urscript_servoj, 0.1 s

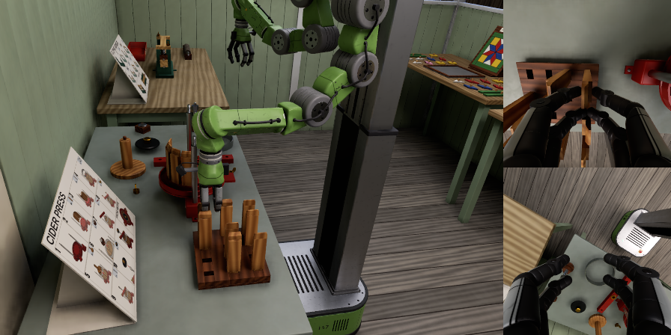R joints 62 -27 91 54 107 163 -77, 258 -531 332, 0 0 -100, -53 85 0, 50, tips 18 -33 147, 18 33 147, -18 33 146, -18 -32 146. L joints 17 -7 47 55 141 117 -146, 487 317 134, 0 0 -100, -1 -100 0, 13, tips 18 14 147, 18 -15 147, -18 -6 147, -18 7 147. Torso joints 819. Base. Camera 591 1223 765, -20 -85 -48, -98 20 6
servoj([1.0821, -0.4741, 1.5897, 0.9384, 1.8650, 2.8388, -1.3468]) # right
rq_move(154) # right
set_thumb([0.018, -0.033, 0.147]) # right
set_index([0.018, 0.033, 0.147]) # right
set_middle([-0.018, 0.033, 0.146]) # right
set_ring([-0.018, -0.032, 0.146]) # right
servoj([0.2891, -0.1195, 0.8248, 0.9576, 2.4574, 2.0451, -2.5516]) # left
rq_move(229) # left
set_thumb([0.018, 0.014, 0.147]) # left
set_index([0.018, -0.015, 0.147]) # left
set_middle([-0.018, -0.006, 0.147]) # left
set_ring([-0.018, 0.007, 0.147]) # left
set_torso([0.819])
set_base([0.000, 0.000, 0.0000])

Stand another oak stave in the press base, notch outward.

rq_move(255) # left
set_thumb([0.018, 0.001, 0.141]) # left
set_index([0.018, 0.004, 0.139]) # left
set_middle([-0.018, 0.012, 0.137]) # left
set_ring([-0.018, -0.010, 0.138]) # left
set_base([0.000, 0.000, -0.0001])
